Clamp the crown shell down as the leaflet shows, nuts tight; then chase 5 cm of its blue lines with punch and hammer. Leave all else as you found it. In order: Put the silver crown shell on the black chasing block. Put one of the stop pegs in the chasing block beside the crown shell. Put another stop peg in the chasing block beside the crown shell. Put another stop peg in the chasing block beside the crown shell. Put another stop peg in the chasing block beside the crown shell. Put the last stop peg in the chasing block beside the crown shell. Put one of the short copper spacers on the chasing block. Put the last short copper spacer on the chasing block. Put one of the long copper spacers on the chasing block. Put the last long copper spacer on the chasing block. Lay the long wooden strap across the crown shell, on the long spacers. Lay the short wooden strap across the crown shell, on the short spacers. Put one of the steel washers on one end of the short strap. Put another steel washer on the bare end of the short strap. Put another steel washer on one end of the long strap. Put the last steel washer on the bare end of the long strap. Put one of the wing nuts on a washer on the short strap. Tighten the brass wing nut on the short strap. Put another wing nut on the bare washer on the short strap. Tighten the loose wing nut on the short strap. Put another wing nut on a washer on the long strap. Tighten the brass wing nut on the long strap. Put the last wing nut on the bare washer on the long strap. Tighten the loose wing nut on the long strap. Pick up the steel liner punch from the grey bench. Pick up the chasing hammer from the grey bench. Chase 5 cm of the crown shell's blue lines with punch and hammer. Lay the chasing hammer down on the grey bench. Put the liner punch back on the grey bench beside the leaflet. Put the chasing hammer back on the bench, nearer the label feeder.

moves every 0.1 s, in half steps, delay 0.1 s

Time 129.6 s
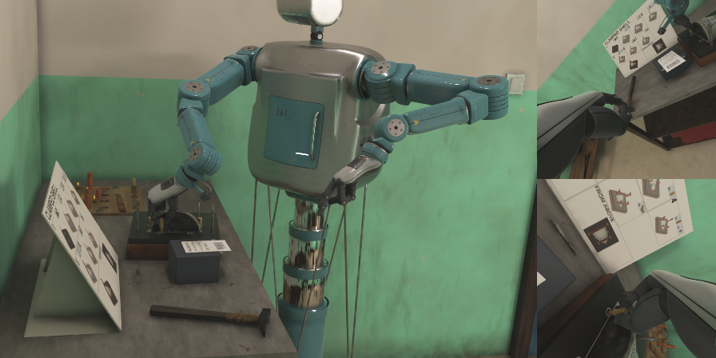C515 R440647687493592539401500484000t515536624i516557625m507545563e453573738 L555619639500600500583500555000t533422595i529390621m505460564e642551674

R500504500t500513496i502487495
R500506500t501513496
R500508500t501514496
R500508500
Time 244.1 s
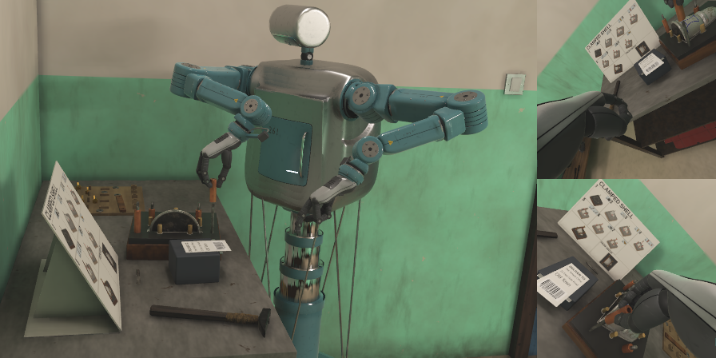C515 R474621693497600500404498472009t515535625i521560625m504560626e448561750 L543635650500600500587500549000t533422595i529390621m505460564e631561677

R500504500e497514501
R500504500
R500504500
R500504500
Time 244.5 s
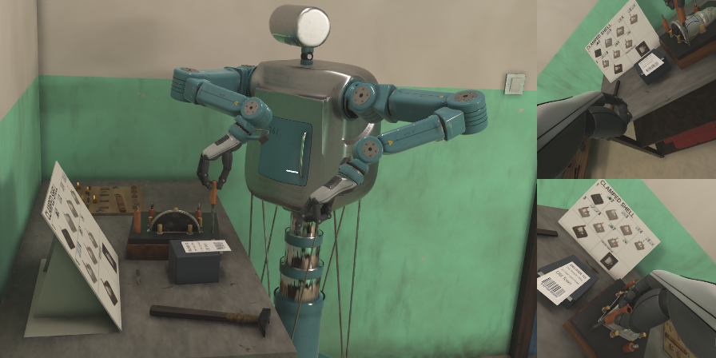C515 R474622693497600501404498472009t515535625i521560625m504560626e447564750 L543635650500600500587500549000t533422595i529390621m505460564e631561677

R500506500
R500508500
R500508500t498513496i500493498
hold
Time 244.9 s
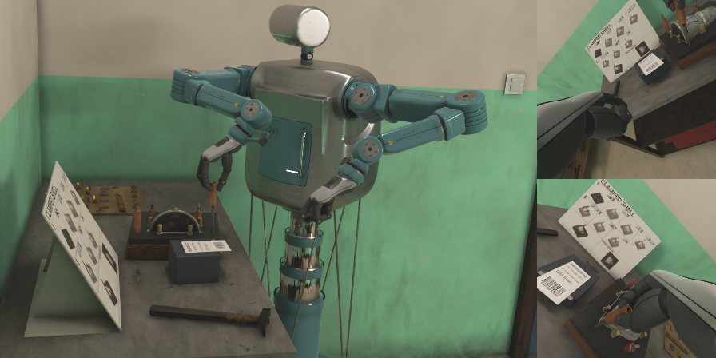C515 R474624693497600501404497472009t515535625i521560625m504560626e448565750 L543635650500600500587500549000t533422595i529390621m505460564e631561677

hold
hold
R500508500
R500518500e500522500
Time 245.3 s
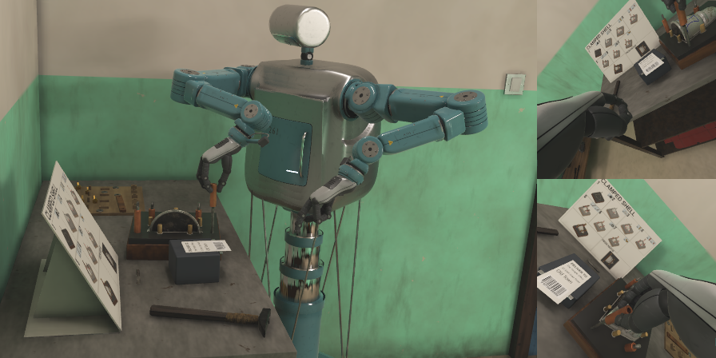C515 R474624693497600501404497472009t514535625i521559625m504560626e448566750 L543635650500600500587500549000t533422595i529390621m505460564e631561677

R500526500t500514495e500536500
R500530500e499534502
R500532500e504536499
R500534500e503540503
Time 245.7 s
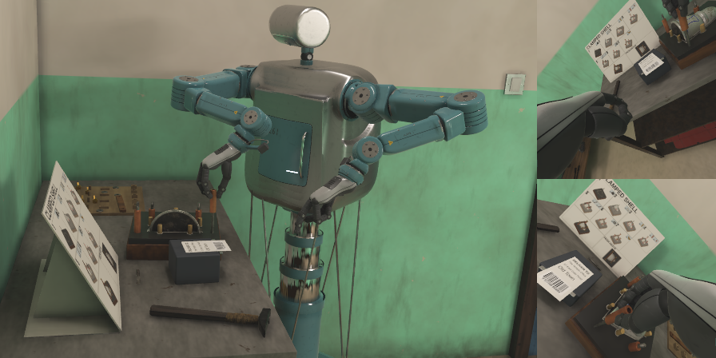C515 R474629693497600501404498472009t514535625i521559625m504560626e448571750 L543635650500600500587500549000t533422595i529390621m505460564e631562677

R499536502e503536503
R499536502e504528501
R499536502e503532503
R499532502e505538504
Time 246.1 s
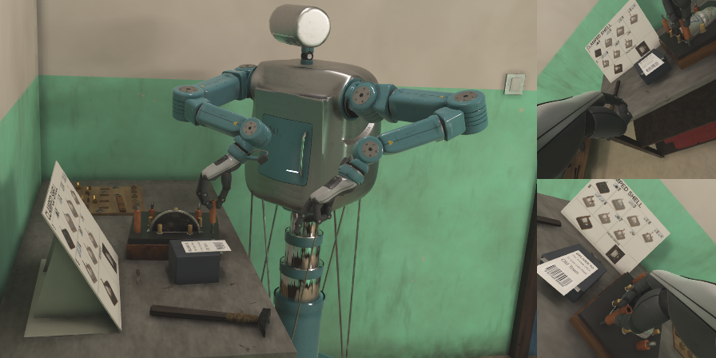C515 R474636693497600501404498472009t514535625i521559625m504560626e448579751 L543635650500600500587500549000t533422595i529390621m505460564e631561677

R499528502e505530504
R499522502t501513496m501493497
R499514502
hold
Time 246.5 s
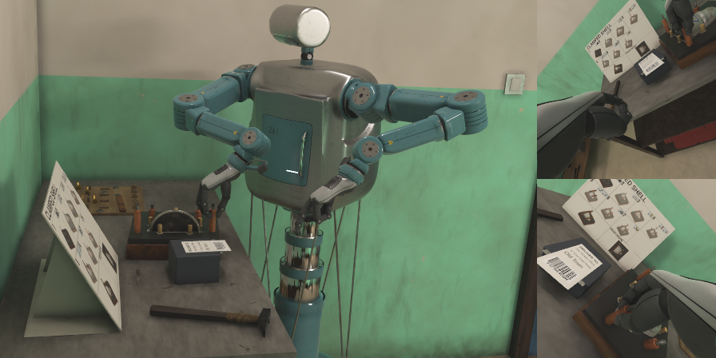C515 R474643693497600501404497472009t514535625i521559625m504560626e449584751 L543635650500600500587500549000t533422595i529390621m505460564e631561677

hold
hold
Rt500507498i499497499m500497499
Rt499500500i500499500m500499500
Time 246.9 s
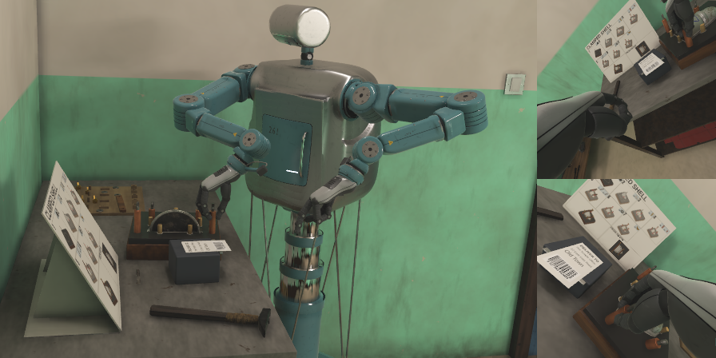C515 R474644693497600501404497472009t515535625i521559625m504559625e449585752 L543635650500600500587500549000t533422595i529390621m505460564e631561677

Rt500499500i500501500m500501500
Rt500499500i500501500m500502500
Rt500498500i500502500m500503500
Rt500498500i500503500m500503500
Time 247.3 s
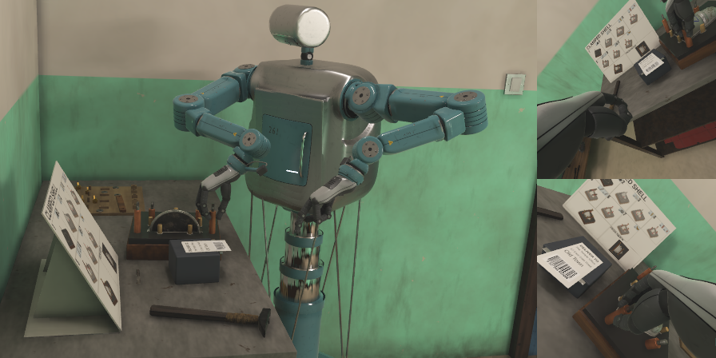C515 R474643693497600501404497472013t515533625i521561625m504561626e449585752 L543635650500600500587500549000t533422595i529390621m505460564e631561677

Rt500492500i500509500m500507500
Ri500507500m500505500
Rt500495499i500503500
Rt500499499
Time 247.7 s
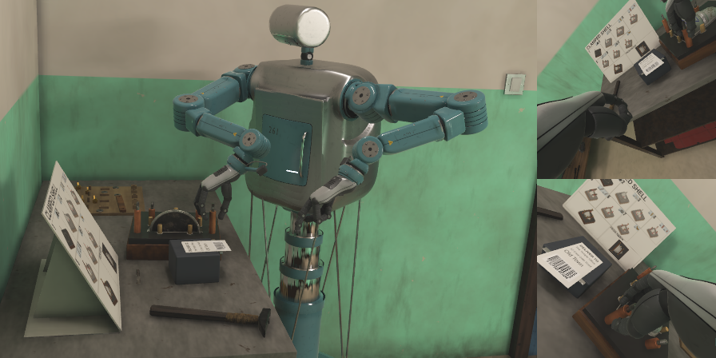C515 R474643693497600501404497472027t515526625i522569625m504567626e449585752 L543635650500600500587500549000t533422595i529390621m505460564e631561677

hold
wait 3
Re502488494
Re502464488
Re505446485
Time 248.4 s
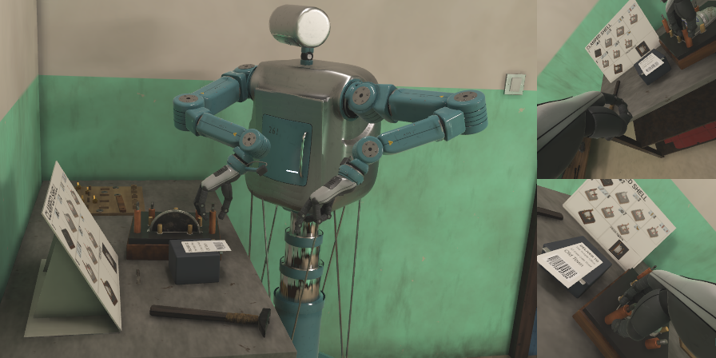C515 R474643693497600501404497472027t515526624i521568625m504568626e449584751 L543635650500600500587500549000t533422595i529390621m505460564e631561677

R500500500e507440486
Re514438484
Re513448488
hold
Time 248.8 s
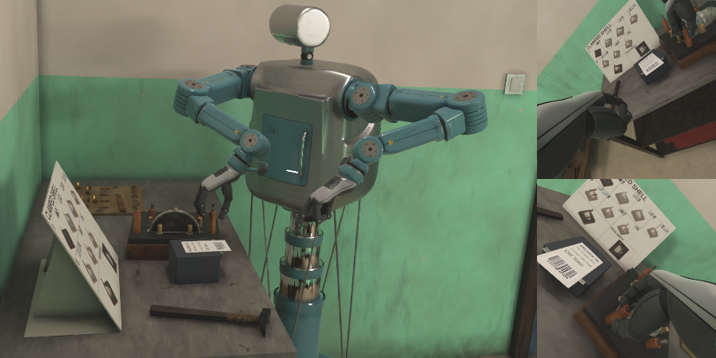C515 R474644693497600500404497472027t515526624i521568625m504568626e451572748 L543635650500600500587500549000t533422595i529390621m505460564e631561677

hold
hold
hold
R500478500t500497500i500502500m500503499e495498502
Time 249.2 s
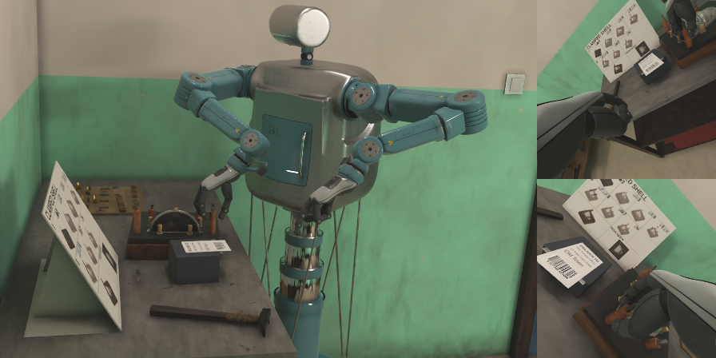C515 R474643693497600501404497472027t515526624i521568625m504568626e451568747 L543635650500600500587500549000t533422595i529390621m505460564e631561677

R500454500502500501500e487498508
R497428501m500502500e481498512
R487414508e473490518
R457436525
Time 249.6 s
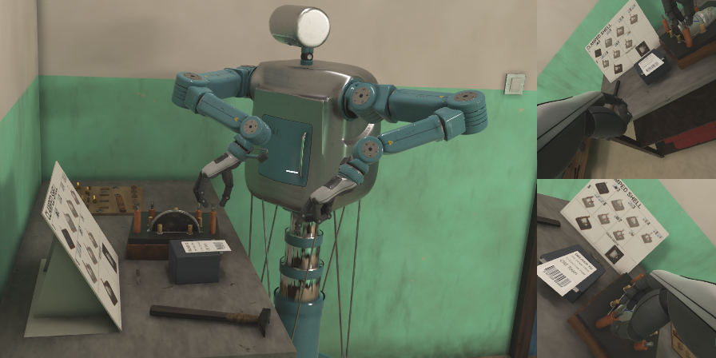C515 R474634693497600501404497472032t515523624i522570625m504570625e449568749 L543635650500600500587500549000t533422595i529390621m505460564e631561677

R424472541
R406498552500502500500
R402512555
R404518556
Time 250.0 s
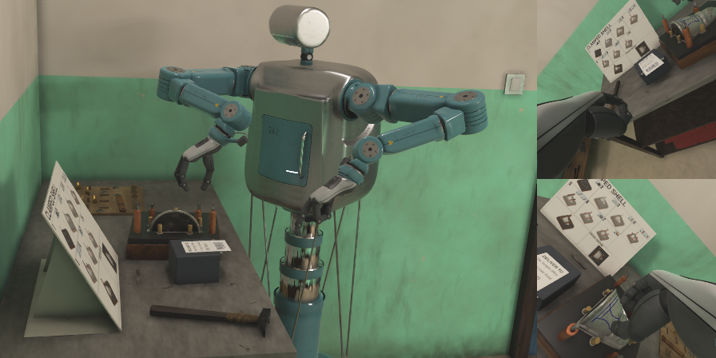C515 R457627702497600501404497473032t515523624i522570625m504570625e436565759 L543635650500600500587500549000t533422595i529390621m505460564e631561677

R405518554
R403518553500502500500
R402518555
R404518556
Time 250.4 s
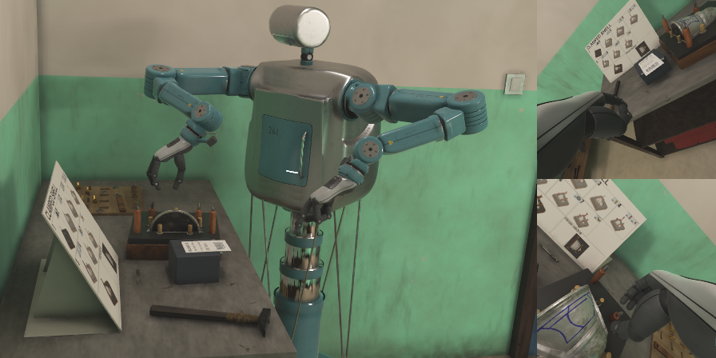C515 R439630712497600501404497473032t515523624i522570625m504570625e423567777 L543635650500600500587500549000t533422595i529390621m505460564e631561677

R404518556500502500500e470498587
R404518556e477496585
R406518556e482500583
R407520559e487502580
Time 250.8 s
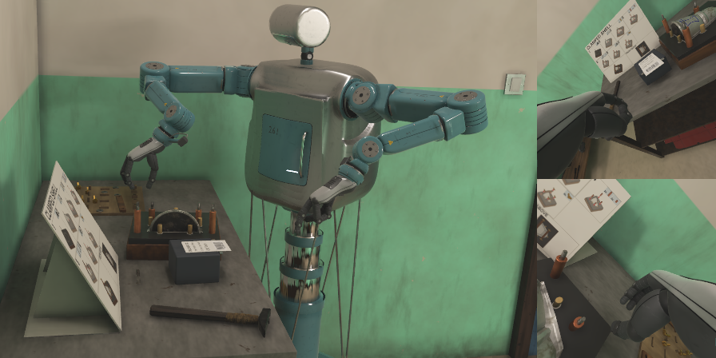C515 R416634725497600501403498474032t515523624i522570625m504570625e416567795 L543635650500600500587500549000t533422595i529390621m505460564e631561677

R407518561500502500500
R408518563
R411520566
R413520567498502499500
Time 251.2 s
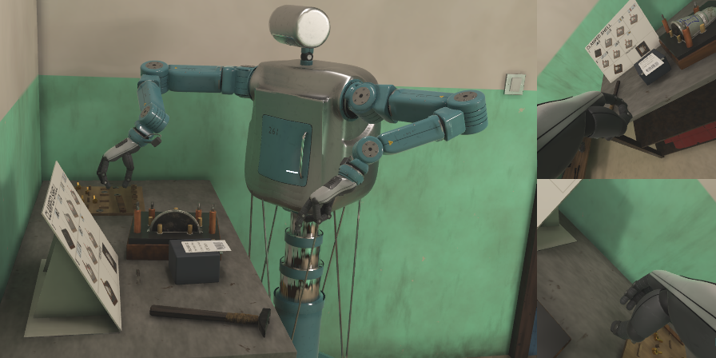C515 R396638738498600501403498475032t515523624i522570625m504570625e414568812 L543635650500600500587500549000t533422595i529390621m505460564e631561677

R415522568e507502560
R416522570500502500500e507498551
R417520573
R419522575500502500500
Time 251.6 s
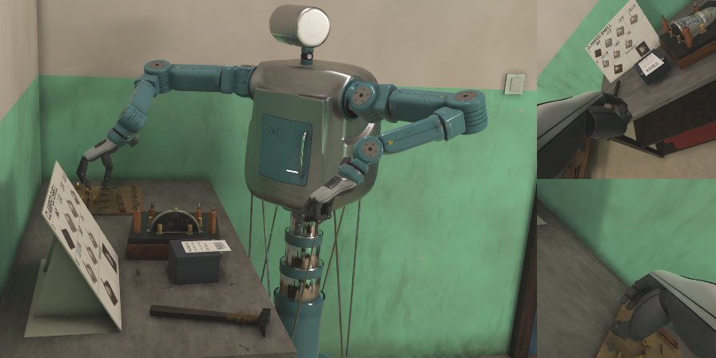C515 R380642751498600501403499476032t515523624i522570625m504570625e415569825 L543635650500600500587500549000t533422595i529390621m505460564e631561677

R420522576
R422522577500502500500
R422522577
R422520577e505500515
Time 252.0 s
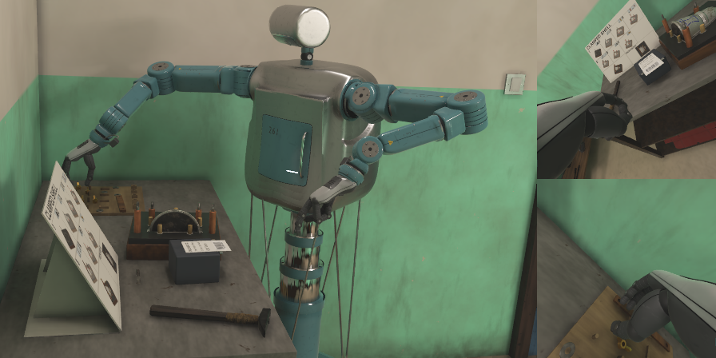C515 R363647767499600501403499477032t515523624i522570625m504570625e417571834 L543635650500600500587500549000t533422595i529390621m505460564e631561677

R422522577500502500500
R425524575
R434530568
R454532546
